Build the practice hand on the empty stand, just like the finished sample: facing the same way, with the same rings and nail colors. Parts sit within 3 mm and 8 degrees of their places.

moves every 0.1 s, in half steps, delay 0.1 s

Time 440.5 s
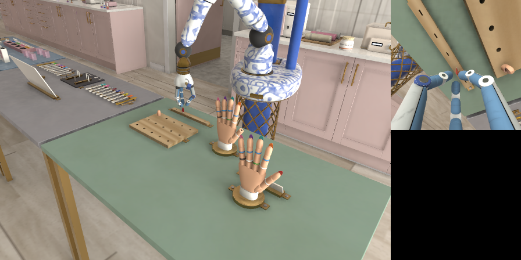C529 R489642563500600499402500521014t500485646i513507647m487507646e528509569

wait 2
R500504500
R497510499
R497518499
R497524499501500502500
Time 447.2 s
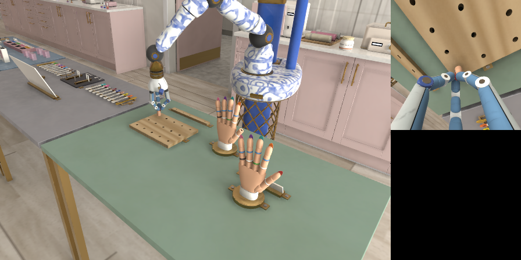C529 R461642553502600504403501524005t500489646i508504646m491505646e518525560

R501500502
Rt500494500i506504500m495503500
R500500500500504500500t500491501i509505501m492505501
R499498498498512501500i509505501
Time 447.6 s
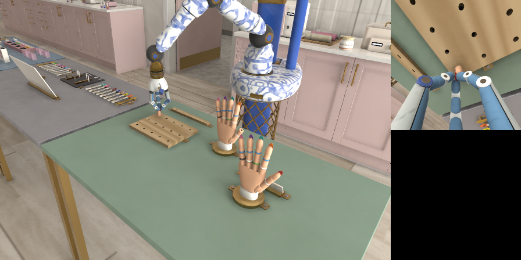C529 R462642554502600503403501524010t500486646i511506646m489506645e518525560

R499498498498518501500m495503501
R499498498498524501500t500498500
R499500498497530502500
R497498499498534504500
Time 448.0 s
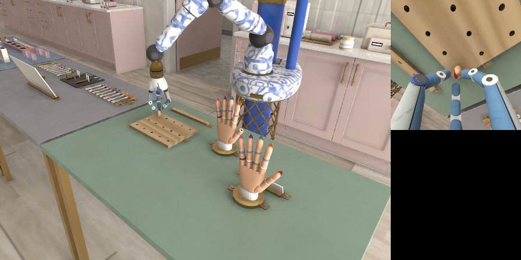C529 R461642553502600501409501542025t500479647i518510647m482510646e518525560

R497498499499536503500
R498498497499532503500
R498498497498526504500
R499498498498520501500
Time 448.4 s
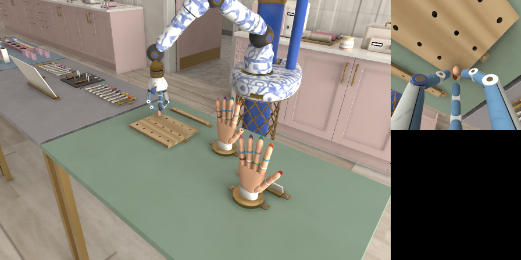C529 R461642553500600500420500561025t500479647i518510647m482510646e519524558

R498500501498514501500
R498500501
R500498500500502500500
hold
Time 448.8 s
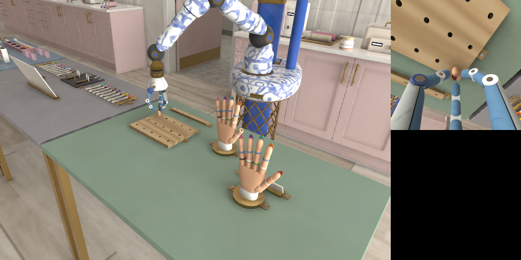C529 R461642552499600499426500567025t500479647i518510647m482510646e519524558

hold
hold
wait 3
R500506500500502500500
R500514500
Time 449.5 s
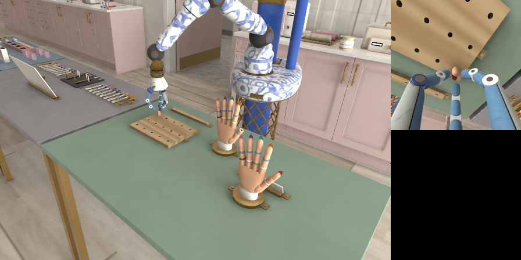C529 R461642552500600499426500567025t500479647i518510647m482510646e519525558

R500524500500502500500
R500530500501504502500
R500526500
R499516498
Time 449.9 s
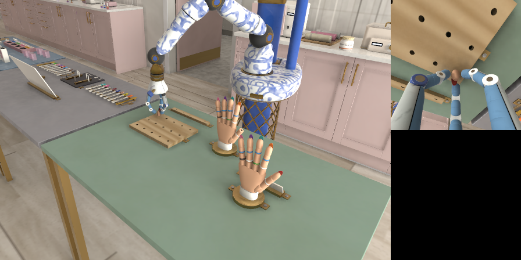C529 R461647552499600500428500569025t500479647i518510647m482510646e517528557

R500508500
hold
hold
Rt500503500i497499500m502499500
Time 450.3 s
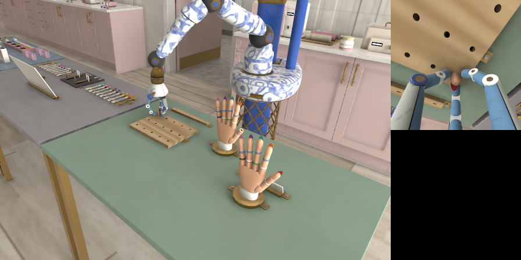C529 R460649552499600499428500569025t500479647i518510647m482510646e517529557

Rt500505500i495498500m504498500
hold
Rt500505500i495497500m504498500
Rt500505500i496497500m504497500
Rt500501500i500499500m504497500
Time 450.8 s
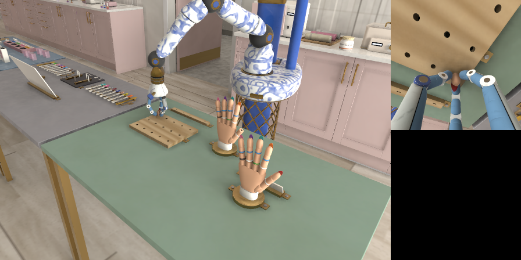C529 R460649552499600499428500569015t500485647i514508647m486508647e517529557

Rt500505497i492495496m507496496
Rt500511494i485491491m514492491
Rt500516491i479488486m519489487
hold
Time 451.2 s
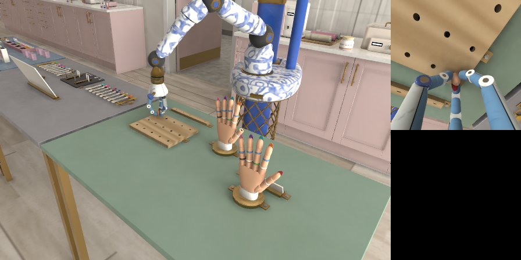C529 R460649552499600500428500569012t500486646i513507647m488507646e517529557

Rm517490489
hold
hold
R500490500
R500478500
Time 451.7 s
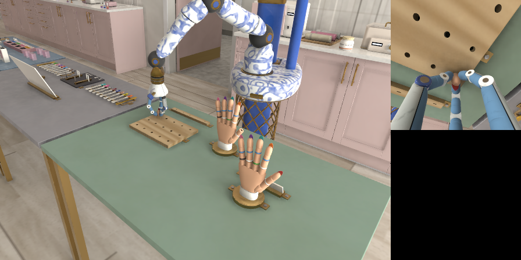C529 R460649552499600500428500569012t500486646i513507646m488507646e517528557

R502460499
R500442500
R502422499
R502408496
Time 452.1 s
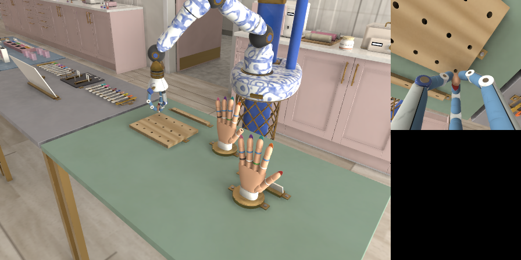C529 R461638552499600499428499569012t500486646i513507646m488507646e522521558

R506400494501500497500
R508396490
R511396488502500496500
R517398482504500495500
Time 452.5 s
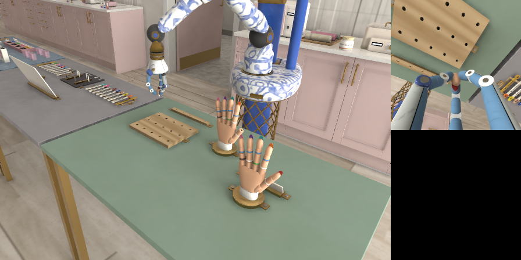C529 R462616551499600500428500569012t500486646i513507646m488507646e532510560

R523404476506500494500
R532414468507500493500
R541434460509500492500
R548456453510500489500
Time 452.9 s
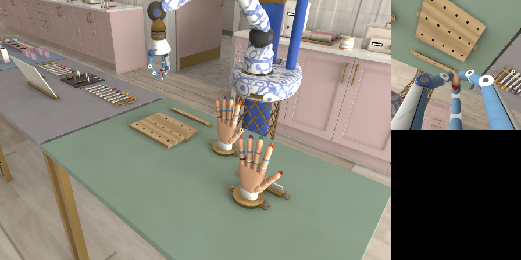C529 R469596546503600504428500569012t500486646i513507646m488507646e540504560

R556476443513500487500
R565492435515498486500
R571496429514498491500
R575496428514498496500
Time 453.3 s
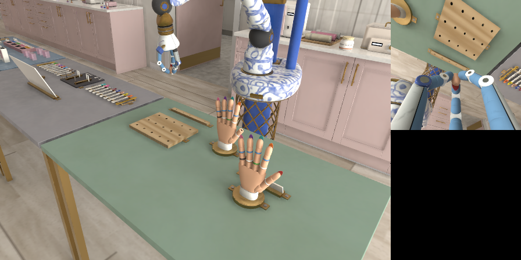C529 R482592533511598514427499569012t500486646i513507646m488507646e546505554

R578494429513498501500
R577494427512498504500
R579494426510496508500
R580496428511496510500
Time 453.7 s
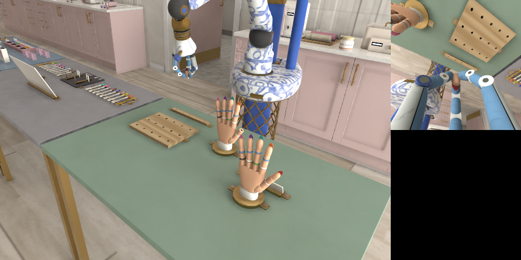C529 R501590515508597524426489567012t500486646i513507646m488507646e556505548

R578496429511496510500
R577496427511496510500i479490487
R578496429511496510500
R578494429510496512500
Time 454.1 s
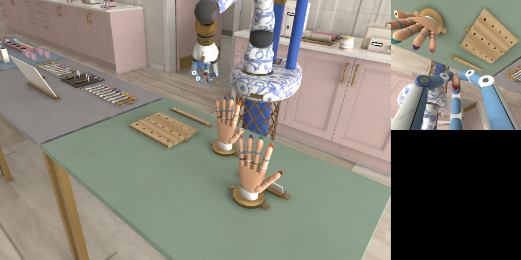C529 R518589500499595532426478563012t500486646i512507646m488507646e566508541

R576496430510496512500
R577496427511494510500
R577496427511494510500
R578498429511496510500
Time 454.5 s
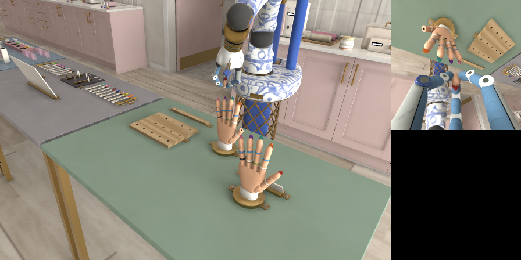C529 R535588484489591540426466558012t500486646i512507646m488507646e575516531

R578506429510496512500
R575514431509496514500
R567526441507496515500
R552540455504496517500
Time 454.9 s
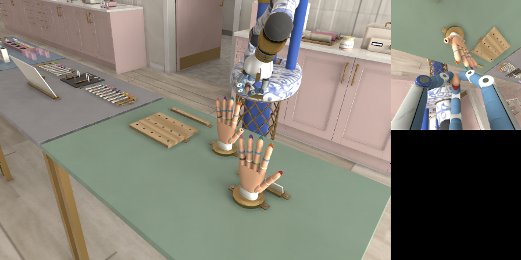C529 R551590470479587545429455554012t500486646i512507646m488507646e581533520

R534556471499496517500
R516568488496498517500
R494578506492500517500
R482584516489500516500
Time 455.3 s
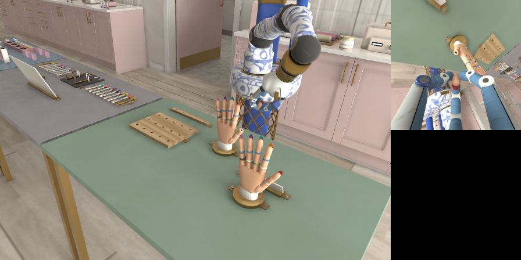C529 R555605466467584543435446554012t500486646i512507646m488507646e588540518

R477572524489498512500
R477554524489498509500
R483536518493500507500
R490522511
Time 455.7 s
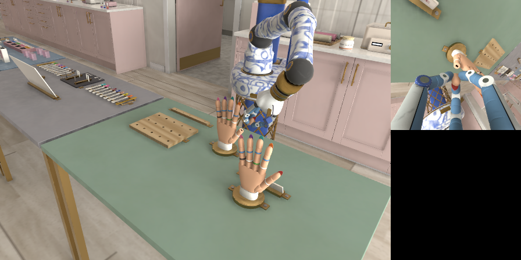C529 R551617470461584538438445557012t500486646i512507646m488507646e593537520

R494510506498500501500
hold
hold
Rt501514492i480488486
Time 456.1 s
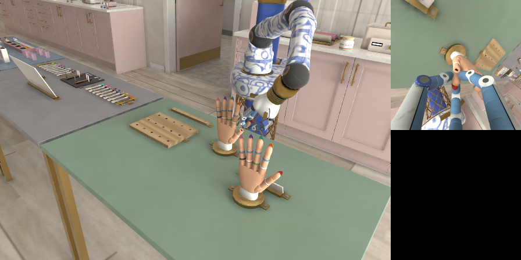C529 R550619471460584537439445557012t500486646i512507646m488507646e593536520

hold
hold
hold
R497500499497504502500
